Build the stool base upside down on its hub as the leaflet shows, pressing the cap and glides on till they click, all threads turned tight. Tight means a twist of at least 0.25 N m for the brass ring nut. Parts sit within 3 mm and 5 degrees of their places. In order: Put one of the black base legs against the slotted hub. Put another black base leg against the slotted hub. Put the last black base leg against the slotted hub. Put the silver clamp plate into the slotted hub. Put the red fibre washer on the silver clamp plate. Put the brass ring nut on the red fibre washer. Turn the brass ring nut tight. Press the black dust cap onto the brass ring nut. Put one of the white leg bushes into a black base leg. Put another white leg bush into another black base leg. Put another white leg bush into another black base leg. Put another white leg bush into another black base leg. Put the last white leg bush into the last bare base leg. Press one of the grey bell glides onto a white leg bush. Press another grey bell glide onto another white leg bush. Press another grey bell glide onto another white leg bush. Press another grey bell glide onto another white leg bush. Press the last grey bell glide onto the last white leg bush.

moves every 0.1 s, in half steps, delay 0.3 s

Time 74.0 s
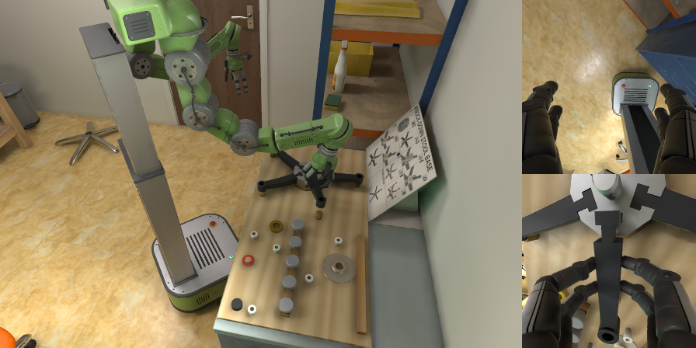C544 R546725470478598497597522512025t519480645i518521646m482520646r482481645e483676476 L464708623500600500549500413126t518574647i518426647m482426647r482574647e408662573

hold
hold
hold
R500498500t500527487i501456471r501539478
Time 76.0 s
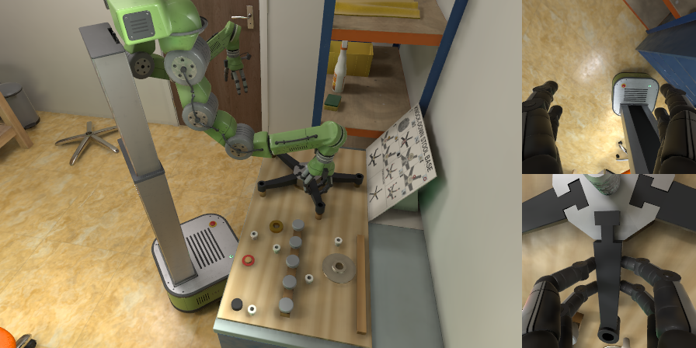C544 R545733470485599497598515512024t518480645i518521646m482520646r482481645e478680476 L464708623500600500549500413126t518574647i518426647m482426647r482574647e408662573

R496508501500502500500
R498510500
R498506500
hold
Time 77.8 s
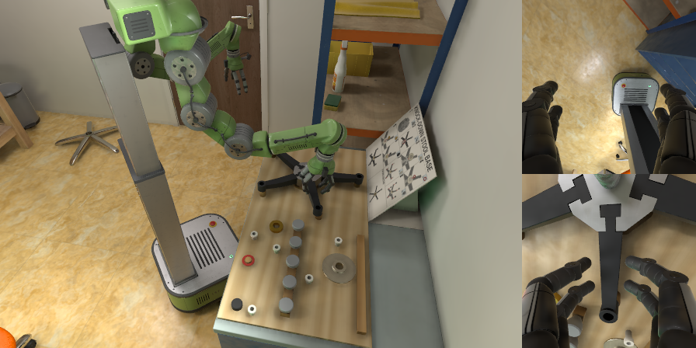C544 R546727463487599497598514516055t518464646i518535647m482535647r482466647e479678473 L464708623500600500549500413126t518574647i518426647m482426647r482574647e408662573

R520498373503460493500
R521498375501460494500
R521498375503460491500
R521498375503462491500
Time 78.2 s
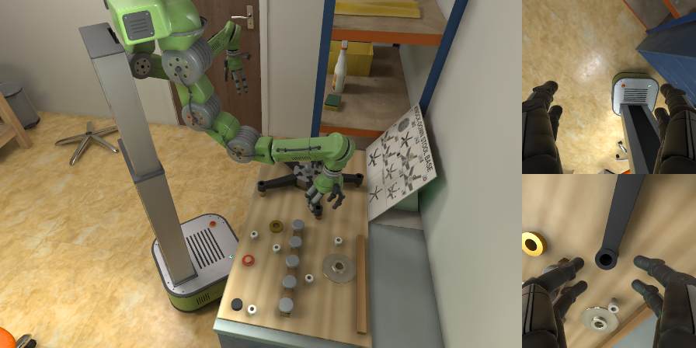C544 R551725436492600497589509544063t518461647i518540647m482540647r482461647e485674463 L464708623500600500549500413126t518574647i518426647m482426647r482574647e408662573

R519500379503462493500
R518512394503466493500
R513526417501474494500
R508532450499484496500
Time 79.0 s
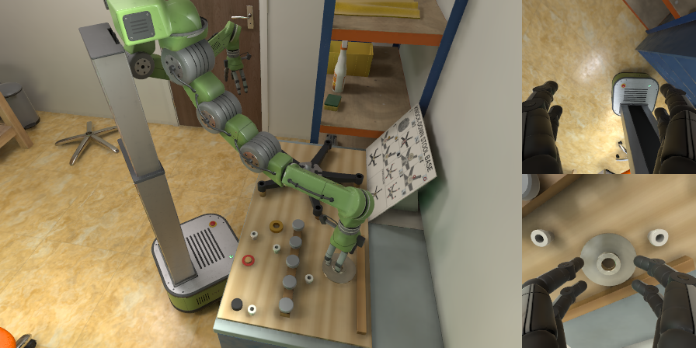C544 R558732394499600500560500580063t518461647i518540647m482540647r482460647e497660439 L464708623500600500549500413126t518574647i518426647m482426647r482574647e408662573

hold
R500518502t500503500i500497500m500497500r500503500
R500534502t500508500i500492500m500492500r500508500
R500534502t500512500i500488500m500488500r500512500
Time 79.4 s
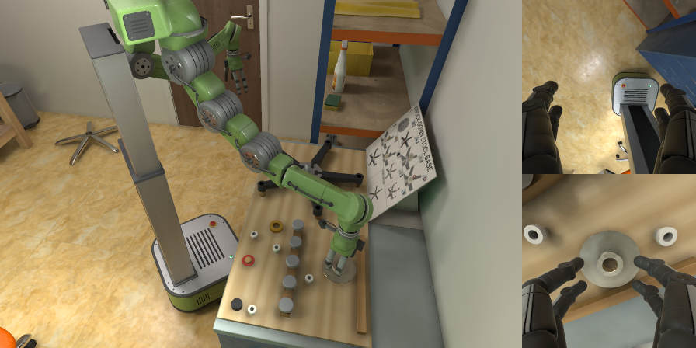C544 R558733394500600500560500580063t518461647i518540647m482540647r482460647e497661440 L464708623500600500549500413126t518574647i518426647m482426647r482574647e408662573

R498526502t500512500i500488500m500488500r500512500
R496516503t500512500i500488500m500488500r500512500
Rt500512500i500488500m500487500r500513500
R496502501t500505500m500491500r500509500
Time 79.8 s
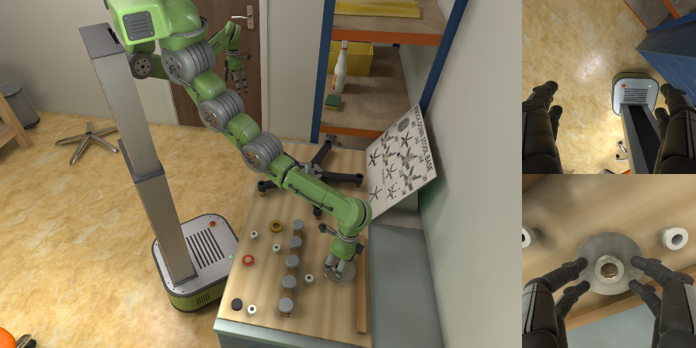C544 R559740394500600500560500580045t518470647i518531647m482531647r482469647e498660439 L464708623500600500549500413126t518574647i518426647m482426647r482574647e408662573

Rt500505498i500493497m500492497r500508497
R498504500500500502500t500511495i500485493m500485493r500514493
Rt500517492i500477489m500477489r500523489
Rr500520491
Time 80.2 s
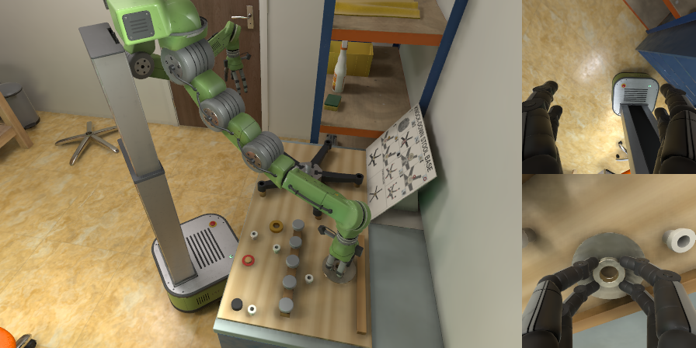C544 R559741394501600500560500580025t518480647i518521647m482520647r482480647e498660439 L464708623500600500549500413126t518574647i518426647m482426647r482574647e408662573

Ri500479491m500480491r500519492
Rm500480492
hold
hold
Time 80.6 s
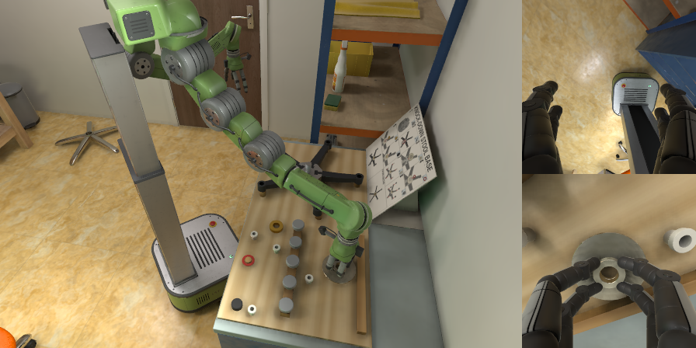C544 R559741394500600500560500580020t519482645i518519645m482517645r482483645e499659438 L464708623500600500549500413126t518574647i518426647m482426647r482574647e408662573

R497470505
R496440511
R493410533
R486396563
R482404590
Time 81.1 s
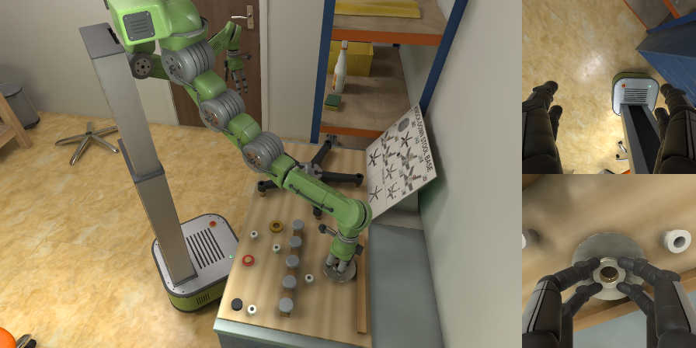C544 R559736394500600500560500580020t519482645i518519645m482517645r482483645e497661440 L464708623500600500549500413126t518574647i518426647m482426647r482574647e408662573

R480422606
R478444619
R479460625
R478476629
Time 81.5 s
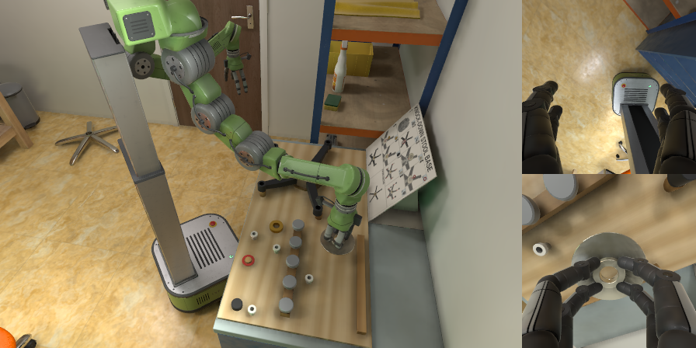C544 R555717412500600499560500580020t519482645i518518645m482517645r482483645e490668452 L464708623500600500549500413126t518574647i518426647m482426647r482574647e408662573

R476484629
R476490631502500500500
R477494633
R476496631
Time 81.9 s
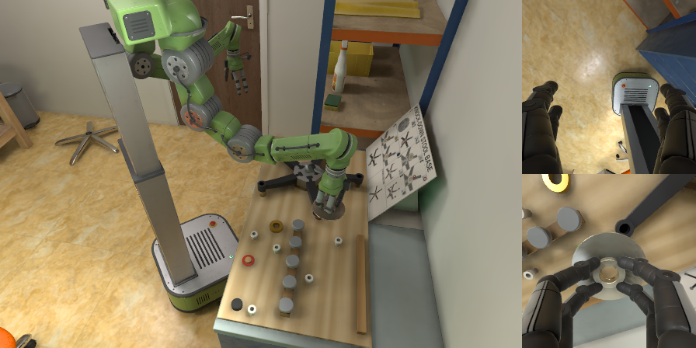C544 R551712439500600499560501580020t519482645i518518645m482517645r482483645e481672465 L464708623500600500549500413126t518574647i518426647m482426647r482574647e408662573

R476496631
R475496634
R476498629
R480504615
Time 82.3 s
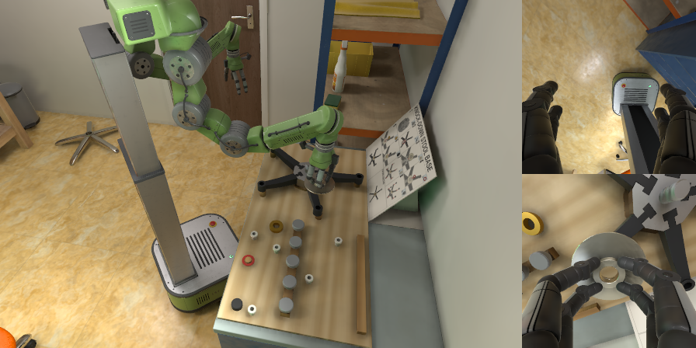C544 R547712468500600499560501580020t519482645i518518645m482517645r482483645e474675475 L464708623500600500549500413126t518574647i518426647m482426647r482574647e408662573

R483514594
R487522561
R494526527
R497516509
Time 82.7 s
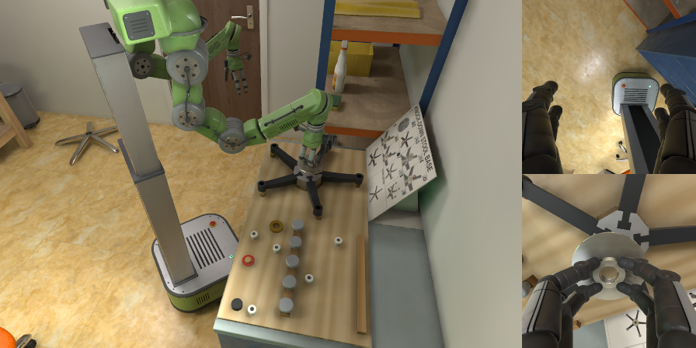C544 R543714492500600499560501580020t519482645i518518645m482517645r482483645e471678482 L464708623500600500549500413126t518574647i518426647m482426647r482574647e408662573

R498504500
Ri501479491m501481492r501518493
hold
hold
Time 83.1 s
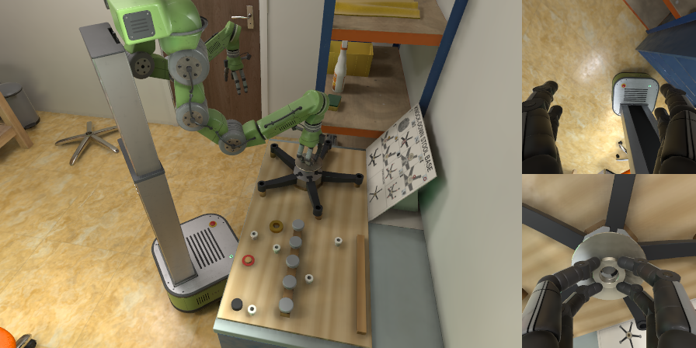C544 R543719496500600499560500580020t519482645i518518645m482517645r482483645e470680483 L464708623500600500549500413126t518574647i518426647m482426647r482574647e408662573

R496496501
R494498501502500500500
R496502499
R498506498
R498506500
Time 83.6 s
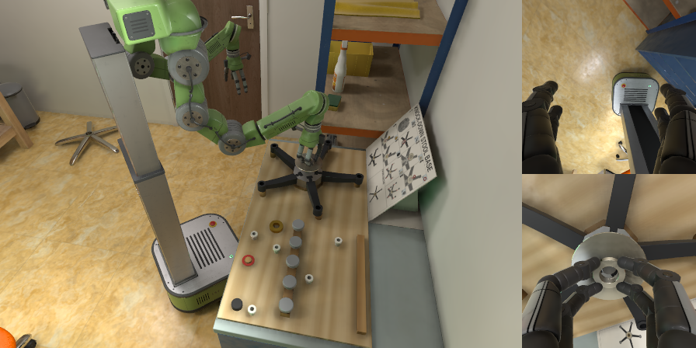C544 R542719496500600500560500580020t519482645i518518645m482517645r482483645e470681482 L464708623500600500549500413126t518574647i518426647m482426647r482574647e408662573

R498506500i501479491m501481492r501518493
R498508500i501479491m501481492r501518493e500498500
R496510501i501479491m501481492r501518493e498498500
R496508501i501479492m501481492r501518493e500502500
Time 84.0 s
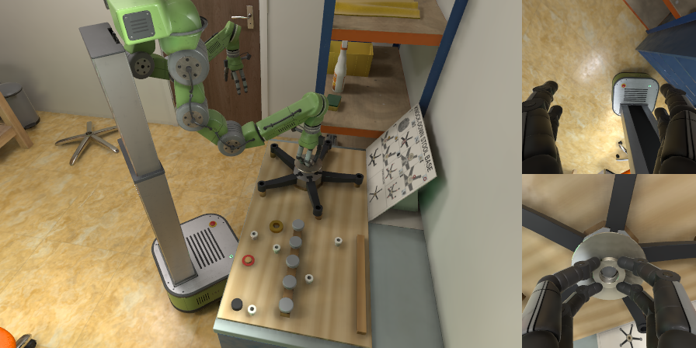C544 R542720496500600500560499580020t519482645i518518645m482517645r482483645e470682482 L464708623500600500549500413126t518574647i518426647m482426647r482574647e408662573

R496508499i501479492m501481492r501518493e500504500
R496508501i501479492m501481492r501518493e498502500
R496508501i501479491m501481492r501518493
R496508501i502479491m502481492r502518493
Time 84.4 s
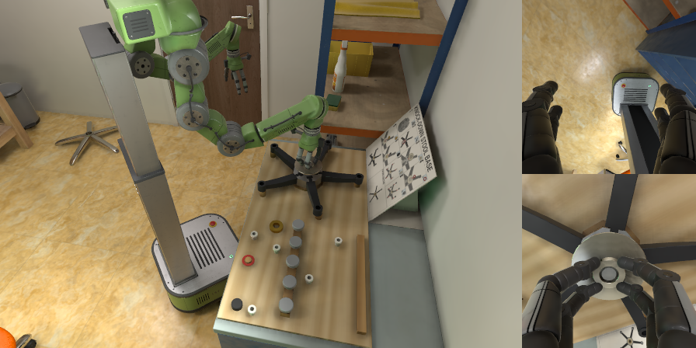C544 R542723496500600500560500580020t519482645i518518645m482517645r482483645e469682482 L464708623500600500549500413126t518574647i518426647m482426647r482574647e408662573

R498508500i502479491m502481492r502518493
R498508500i502479491m502481492r502518493
R496508501i502479491m502481492r502518493
R496506501i502479491m502481492r502518493
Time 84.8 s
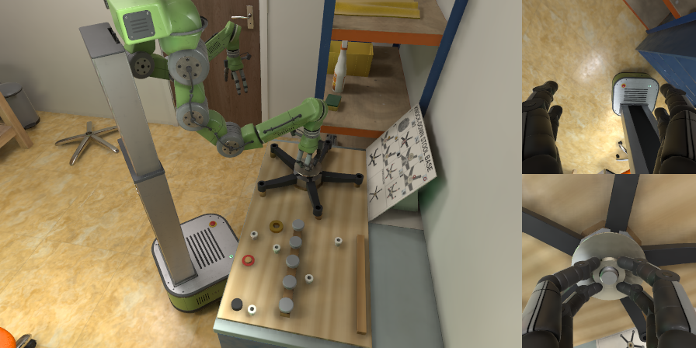C544 R542726496500600500560500580020t519482645i518518645m482517645r482483645e468683482 L464708623500600500549500413126t518574647i518426647m482426647r482574647e408662573

R498506500i502479491m502481492r502518493
R498508500i502479491m502481492r502518493
R496508501i502479491m502481492r502518493
R496508501i502479491m502481492r502518493
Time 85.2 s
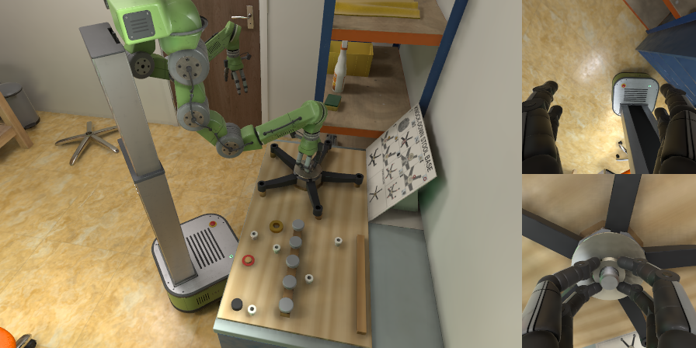C544 R542728496500600500560499580020t519482645i518518645m482517645r482483645e468683482 L464708623500600500549500413126t518574647i518426647m482426647r482574647e408662573

Ri502479491m502481492r502518493
Ri502479491m502481492r502518493
Ri502479491m502481492r502518493
Ri502479491m502481492r502518493
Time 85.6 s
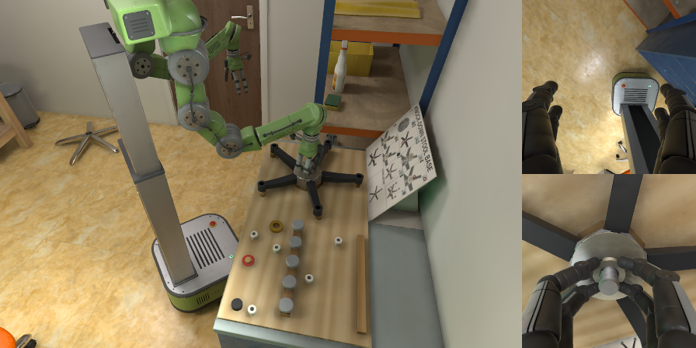C544 R542730496500600500560499580020t519482645i518518645m482517645r482483645e468684482 L464708623500600500549500413126t518574647i518426647m482426647r482574647e408662573

R496500501t499513495i502482492m502483493r502516494
Rt500505498i501492497m501493498r501507498
R498498498t500499500i500501500m500501500r500499500
Rt500499500
R498500500t500498500i500501500m500501500r500498500
Rt500498500i500501500m500502500r500498500
R498496498t500495500i500504500m500505500r500495500
R498476498t500487501i500512501m500513501r500487501
R497450496t500485501i500518501m500517501r500482501
R488434476i500513501m500513501r500487501
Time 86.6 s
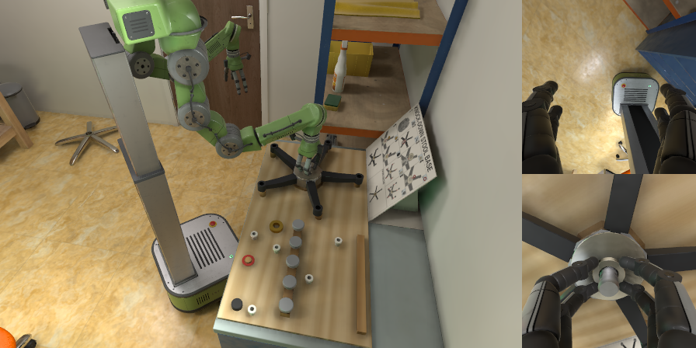C544 R542730496500600500560499580026t519479645i518521645m482520645r482480645e468684482 L464708623500600500549500413126t518574647i518426647m482426647r482574647e408662573

R475430445i500506500m500507500
R462450413i500501500m500502500
R452480390
R448498379498500502500
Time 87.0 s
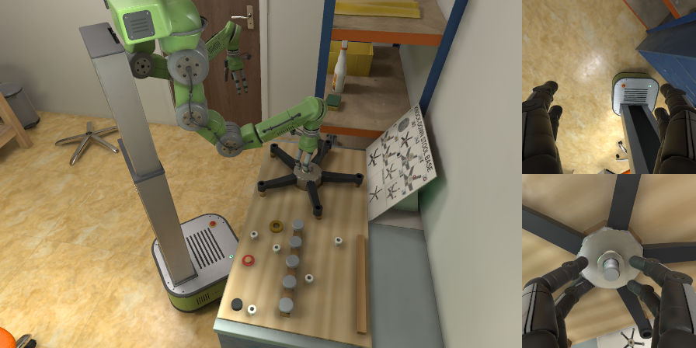C544 R541720492501600501560499580056t519464646i518537647m482536647r482464646e466680481 L464708624500600500549500413126t518574647i518426647m482426647r482574647e408662573

R448500379
R448500379
R448502379
R446502379
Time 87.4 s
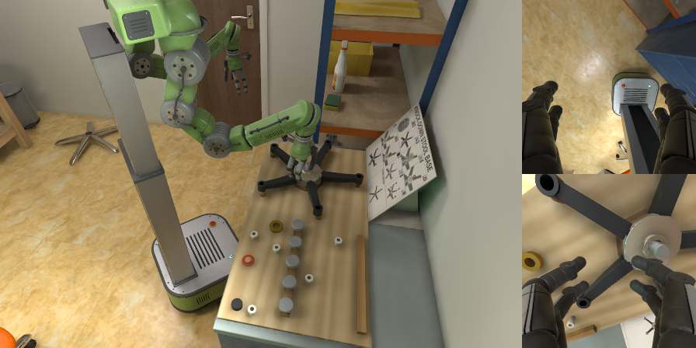C544 R530715469501600501560499580057t519463646i518537646m482537647r482463646e457678476 L464708623500600500549500413126t518574647i518426647m482426647r482574647e408662573

R444500379
R437500382
R429500386
R420504393
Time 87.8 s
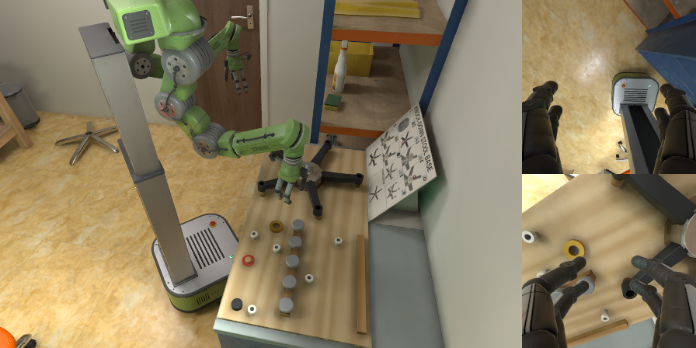C544 R519715443501600502560498580057t519463646i518537647m482537647r482463646e453677474 L464708623500600500549500413126t518574647i518426647m482426647r482574647e408662573

R415506398
R414522404
R417538408
R432556426
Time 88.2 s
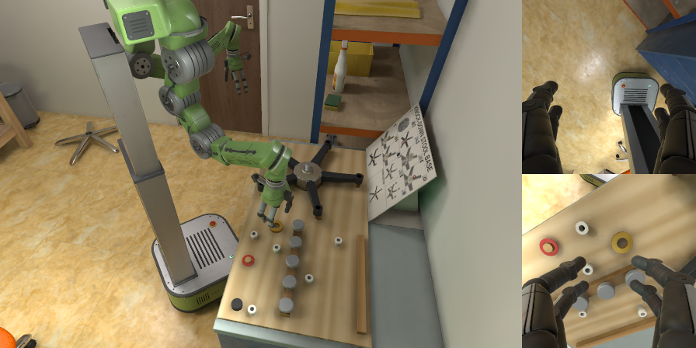C544 R504716420501600501560498580057t519463646i518537647m482537647r482463646e452676471 L464708623500600500549500413126t518574647i518426647m482426647r482574647e408662573

R451568447
R471564468
R488548486
R495526497
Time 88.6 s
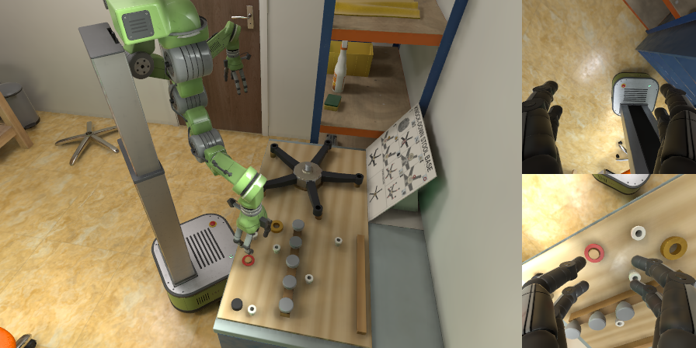C544 R488725403501600502560498580057t519463646i518537647m482537647r482463646e452679467 L464708623500600500549500413126t518574647i518426647m482426647r482574647e408662573

hold
Re495470509
hold
R498500500
